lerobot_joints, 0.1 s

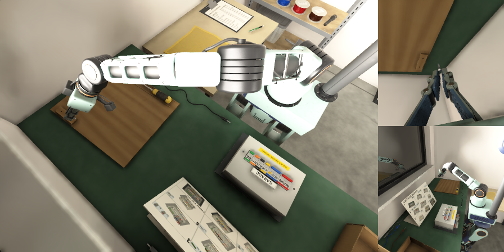R joints 15 63 -52 70 79 34 -38, 625 -537 164, 48 -45 -75, 74 66 8, 7. Torso joints 410. Base. Camera 614 -38 755, -36 -23 -91, -64 77 6
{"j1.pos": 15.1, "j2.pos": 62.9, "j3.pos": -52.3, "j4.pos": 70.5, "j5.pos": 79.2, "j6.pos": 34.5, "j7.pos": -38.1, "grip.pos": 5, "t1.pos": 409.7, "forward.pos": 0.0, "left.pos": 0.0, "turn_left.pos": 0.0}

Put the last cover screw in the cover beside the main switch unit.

{"j1.pos": 11.4, "j2.pos": 61.1, "j3.pos": -53.9, "j4.pos": 73.3, "j5.pos": 74.1, "j6.pos": 38.9, "j7.pos": -32.1, "grip.pos": 0, "t1.pos": 409.6, "forward.pos": 0.0, "left.pos": 0.0, "turn_left.pos": 0.0}
